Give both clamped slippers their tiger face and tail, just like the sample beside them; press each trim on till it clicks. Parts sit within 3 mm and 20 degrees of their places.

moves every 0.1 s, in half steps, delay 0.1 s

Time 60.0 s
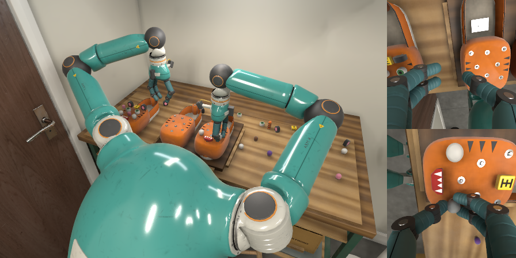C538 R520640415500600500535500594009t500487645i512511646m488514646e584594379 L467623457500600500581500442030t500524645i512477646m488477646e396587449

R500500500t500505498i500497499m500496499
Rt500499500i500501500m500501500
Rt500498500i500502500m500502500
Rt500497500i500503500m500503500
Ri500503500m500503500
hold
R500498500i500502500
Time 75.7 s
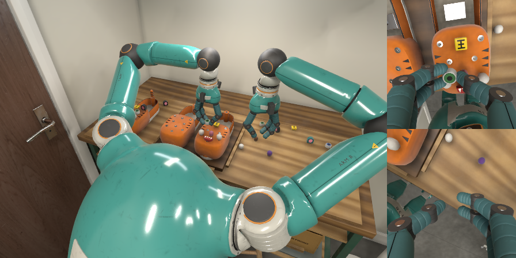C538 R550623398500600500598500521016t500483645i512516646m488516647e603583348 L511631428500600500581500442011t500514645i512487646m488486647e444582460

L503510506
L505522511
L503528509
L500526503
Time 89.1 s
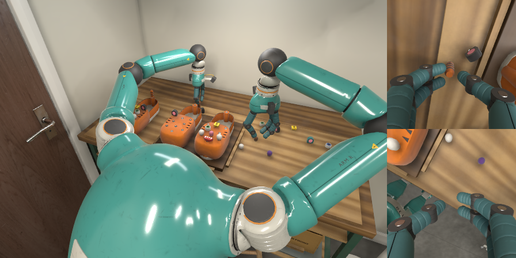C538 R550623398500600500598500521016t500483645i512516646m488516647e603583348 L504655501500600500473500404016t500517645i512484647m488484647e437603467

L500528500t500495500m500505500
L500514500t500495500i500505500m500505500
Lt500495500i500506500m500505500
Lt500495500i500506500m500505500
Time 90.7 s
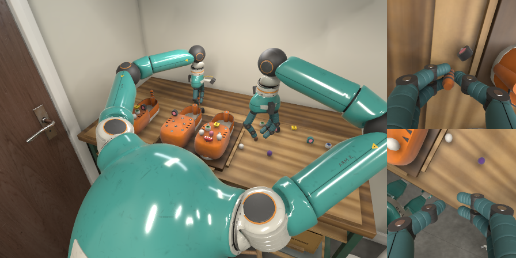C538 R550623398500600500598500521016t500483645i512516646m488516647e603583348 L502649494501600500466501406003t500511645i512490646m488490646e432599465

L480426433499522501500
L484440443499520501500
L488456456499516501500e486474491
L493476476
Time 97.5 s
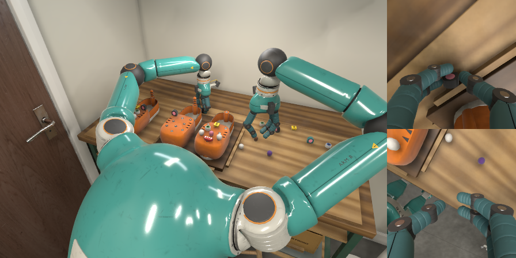C538 R550623398500600500598500521016t500483645i512516646m488516647e603583348 L510660491500600501539500408013t500518645i512495646m488480646e439603467

Lt500501500i500500501m500501500
L505500509t500499499i500501500m500503499
L511500517t500495498i500504498m500506498
L512500521t500492497i500505497m500506498
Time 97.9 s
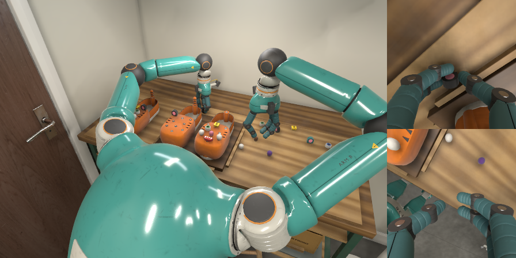C538 R550623398500600500598500521016t500483645i512516646m488516647e603583348 L511660493500600500539500408012t500517645i512496646m488481646e440604467

L511500520t500495499i500503499m500504499
L508500511t500499500i500499501m500501500
Lt500503500i500496502m500499500
Lt500504500i500494501m500498500
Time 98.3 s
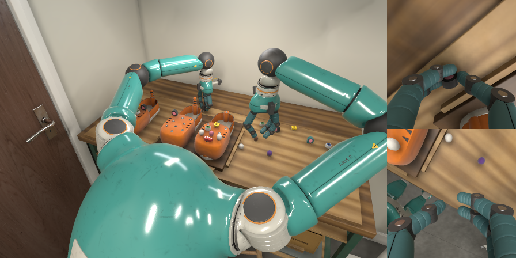C538 R550623398500600500598500521016t500483645i512516646m488516647e603583348 L512660496500600500539500408011t500517645i512498645m488480647e443604467

Lt500505500i500494501m500497500
Lt500505500i500494500m500496500
Lt500506501i500484501m500495500
Lt500503501i500484501m500498500
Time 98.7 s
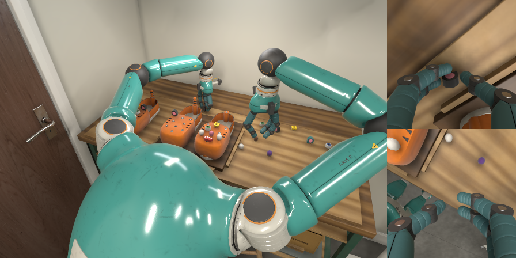C538 R550623398500600500598500521016t500483645i512516646m488516647e603583348 L512660496500600501539500408023t500523645i512490646m488476647e443604467

Lm500501500
Lt500501500i500493500
Lm500501500
hold
hold
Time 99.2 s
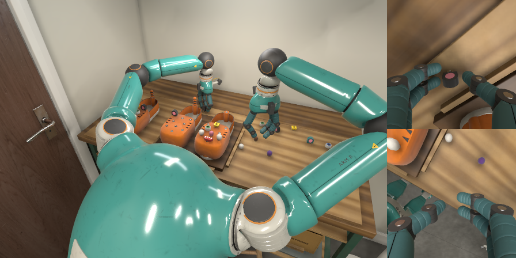C538 R550623398500600500598500521016t500483645i512516646m488516647e603583348 L512660496500600501539500408031t500525645i512477647m488476647e443604467

hold
L501474501t500499500i500501500m500501500
L501450501500494500500t500496499i500503499m500504499
L500450500500476500500t500497500i500503500m500504500e503470494
L499466499500454500500i500502500m500502500
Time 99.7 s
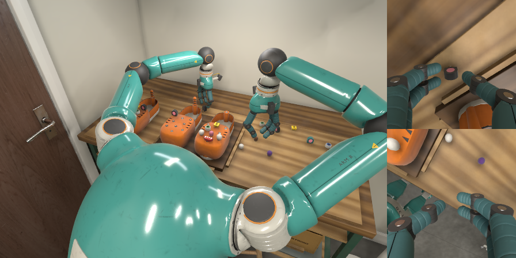C538 R550623398500600500598500521016t500483645i512516646m488516647e603583348 L512652496500600501546500411027t500522645i512478646m488479646e444600466

L497478500500440500500t500496499i500504499m500503499
L497486500500436500500t500499500i500501500m500501500
L497490500500434500500t500497499i500502499m500503499
L497492500500434500500t500500501i500501501m500501501
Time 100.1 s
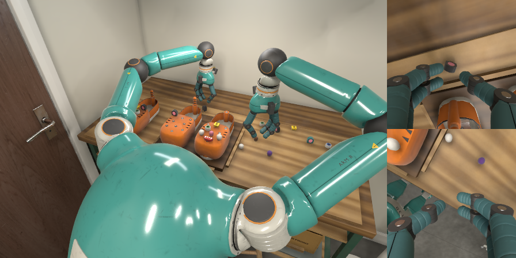C538 R550623398500600500598500521016t500483645i512516646m488516647e603583348 L512648496500600501581500442022t500520645i512481646m488481646e443598466

L497492500500432500500t500498500i500501500m500501500
L499494499500432500500t500495498i500504499m500503499
L499498499500434500500t500500501i500500501m500500501
L499502499500434500500t500501501i500500501m500499501
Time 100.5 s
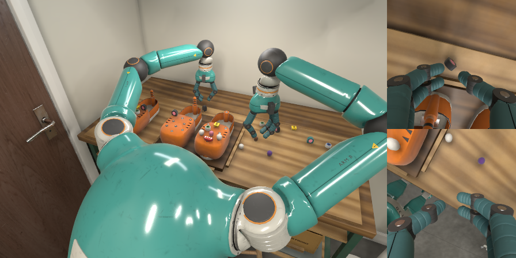C538 R550623398500600500598500521016t500483645i512516646m488516647e603583348 L511647495500600500599500488017t500517644i512483646m488483646e443597465

L497506500500432500500
L497510500500434500500e497494500
L500512500500444500500
L500510500500458500500
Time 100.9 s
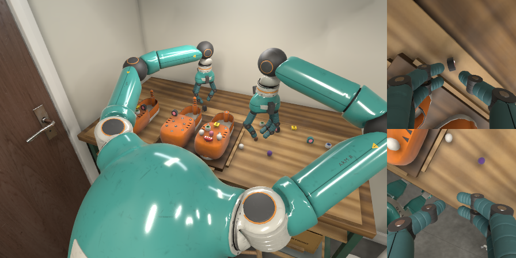C538 R550623398500600500598500521016t500483645i512516646m488516647e603582348 L511649495500600500594500535021t500519646i512482647m488481647e443596465

L499508499500476500500
hold
L500500500
hold
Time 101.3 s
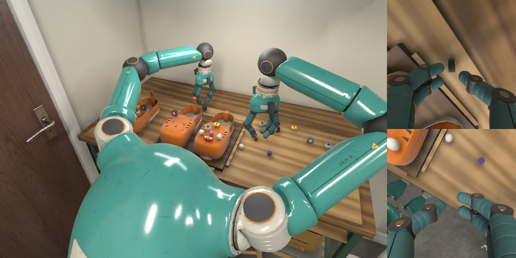C538 R550623398500600500598500521016t500483645i512516646m488516647e603583348 L511650495500600500589500545021t500519646i512482647m488481647e442597465

L500502500500498500500
L500516500500488500500
L500528500500480500500
L499530501500486500500
L499526501
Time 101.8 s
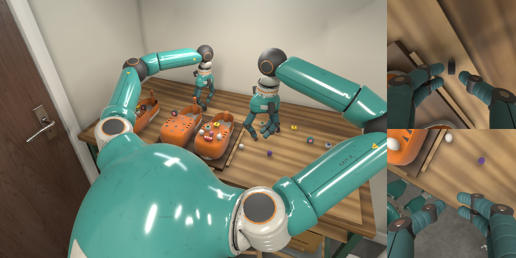C538 R550623398500600500598500521016t500483645i512516646m488516647e603583348 L511654495500600500585500553021t500519646i512482647m488481647e442598466

L500524500
L500524500500500500500t500495500i500505500m500505500
L500518500i500506500m500506500
L500510500t500494500
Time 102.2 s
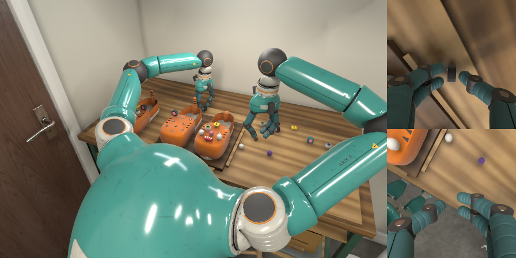C538 R550623398500600500598500521016t500483645i512516646m488516647e603583348 L511659495500600500584500554017t500517646i512483647m488483647e442601466

Lt500494500i500506500m500506500
Lt500495500i500506500m500506500
Lt500498499i500502499m500502499
L500502500t500490495i500508496m500508496
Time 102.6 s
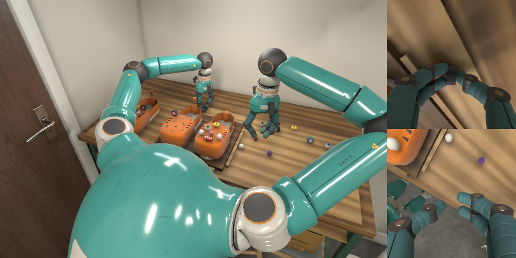C538 R550623398500600500598500521016t500483645i512516646m488516647e603582348 L511660495500600500584500554009t500514647i512488648m488488648e442601466

Lt500482490i500514493m500514493
Lt500476487i500518491m500518491
L500494500t500478488
L500470497500504500500
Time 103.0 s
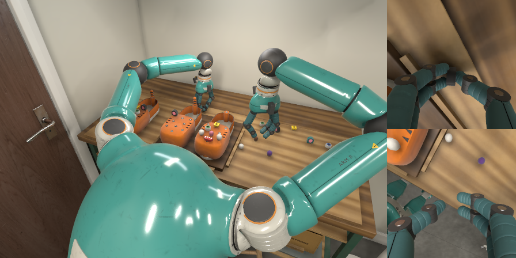C538 R550623398500600500598500521016t500483645i512516646m488516647e603583348 L511660495500600500584500554006t500512645i512489646m488489646e442601466

L499440493500510500500i500518492
L495414486500524500500
L491402476500538500500
L487408466500554500500t500485493i500514494m500513495
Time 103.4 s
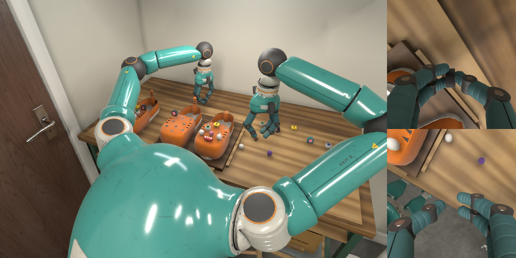C538 R550623398500600500598500521016t500483645i512516646m488516647e603582348 L510643492500600500592500538005t500511644i512489646m488489646e441594465

L484424457499566501500t500486494i500513495m500512496e482464490
L484444454499570501500
L483462453500572500500m500512495
L483480453500572500500
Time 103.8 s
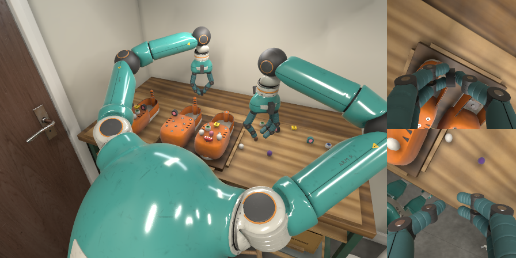C538 R550623398500600500598500521016t500483645i512516646m488516647e603582348 L506630482500600501599500488005t500512645i512489647m488489647e436588463

L481488454499572501500
L483496456499572501500
L483498453497574500500
L483500453497574500500
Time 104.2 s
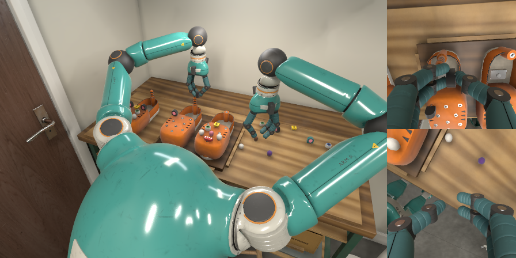C538 R550623398500600500598500521016t500483645i512516646m488516647e603582348 L502628472500600500578500437005t500512645i512489647m488489646e430589463

L483502453500572500500e480498497
L483504453500572500500e479496495
L481502454499572501500
L483500456499572501500
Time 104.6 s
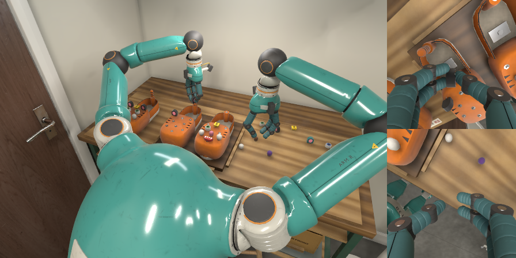C538 R550623398500600500598500521016t500483645i512516646m488516647e603583348 L499629462500600501533501406005t500512645i512489647m488489646e426589462

L484502454499572501500
L483504453497572500500
L483502456499570499500
L485502461500560500500t500484493i500514494e490500498
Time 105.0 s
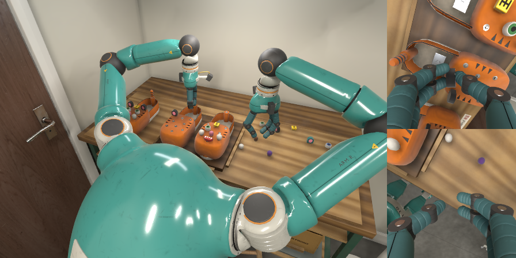C538 R550623398500600500598500521016t500483645i512516646m488516647e603583348 L495629452500600500480501402005t500512645i512489647m488489646e423590462

L489502469500546500500t500485493i500513494e493498498
L495500483499526501500e496496498
hold
hold
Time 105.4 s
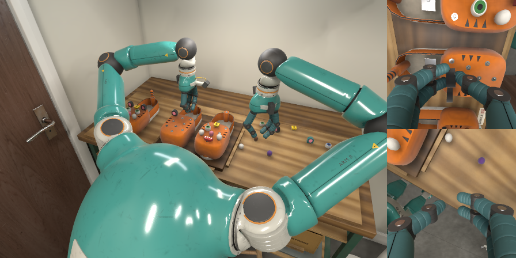C538 R550623398500600500598500521016t500483645i512516646m488516647e603583348 L493629448500600500459500409005t500512645i512489646m488489646e422590461

L500500500499500499500
hold
L500500500500500500500
L503502500500502500500
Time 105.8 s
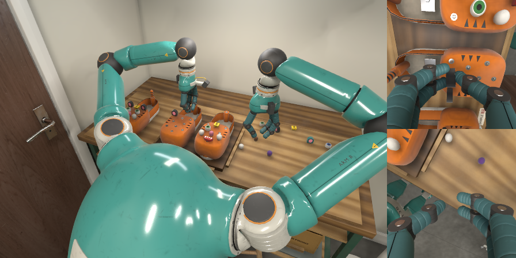C538 R550623398500600500598500521016t500483645i512516646m488516647e603583348 L493629447500600500458500409005t500512645i512489646m488489646e422590461

L509510497500510500500
L513520493500518500500
L509528495
L503528497500504500500
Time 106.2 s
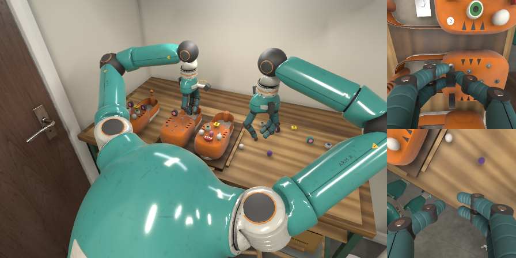C538 R550623398500600500598500521016t500483645i512516646m488516647e603583348 L495633447500600500451500413005t500512645i512489646m488489646e424591462

L500524500
L500516500
L500514500
L500516500
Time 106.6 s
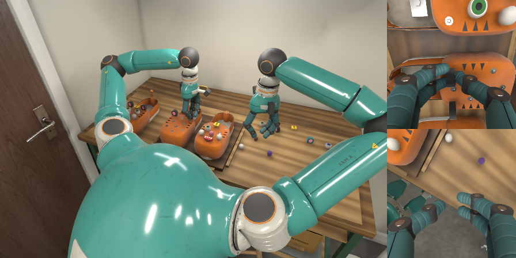C538 R550623398500600500598500521016t500483645i512516646m488516647e603583348 L495637447500600500450500413005t500512645i512489646m488489646e423593463

L500520500
L499524501t500484493i500513494m500512495
L499524501t500482491i500515493m500514494
L500520500t500480489i500516493m500516493
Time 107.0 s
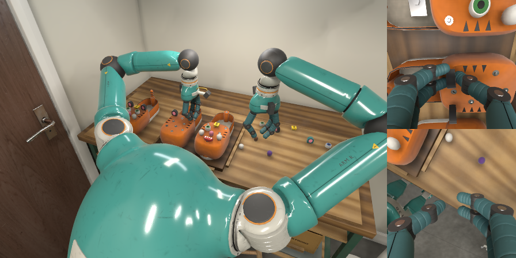C538 R550623398500600500598500521016t500483645i512516646m488516647e603582348 L495639446501600500450501413004t500511644i512490646m488490645e423594463

L499506501t500479489i500517493
L499494501
L500492500
hold
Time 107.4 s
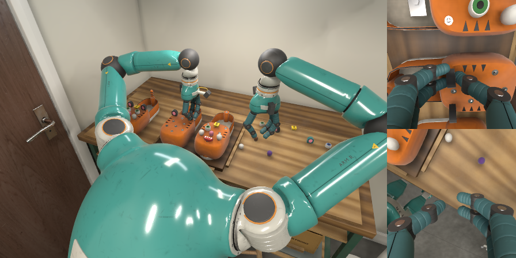C538 R550623398500600500598500521016t500483645i512516646m488516647e603583348 L495638446500600500450500413005t500511644i512490646m488489646e424594463

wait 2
L499496501t500484492i500513494m500513495
L499498501t500494498i500504499m500504499
Lt500501500i500499500m500499500
L500500500t500502500i500498500m500498500
Lt500503499i500497499m500497499
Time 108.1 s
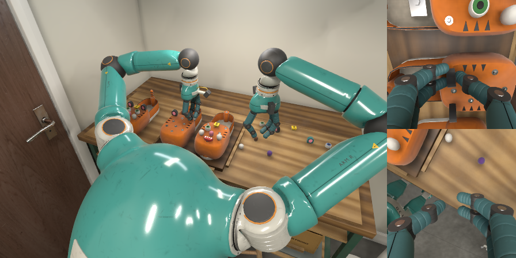C538 R550623398500600500598500521016t500483645i512516646m488516647e603582348 L495638447500600500450500413009t500514645i512488647m488488646e423594463

hold
Lm500498500
R501500499 L500498500i500499500
R511500492500504500500 L500488500i500498500
R523498484500508500500 L500474500t500501501m500499501
